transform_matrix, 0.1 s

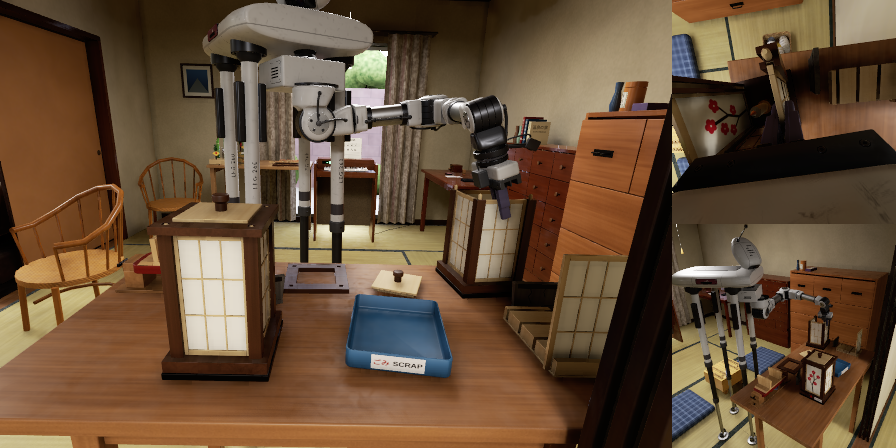R 728 228 201, 14 32 -94, 92 -40 1, 5. Base. Camera 1209 -497 386, -83 49 -27, 50 86 3
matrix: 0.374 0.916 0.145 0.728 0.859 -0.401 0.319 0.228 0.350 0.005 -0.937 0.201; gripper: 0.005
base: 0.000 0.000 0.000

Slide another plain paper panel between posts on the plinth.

matrix: 0.374 0.916 0.145 0.728 0.859 -0.401 0.319 0.228 0.350 0.005 -0.937 0.199; gripper: 0.020
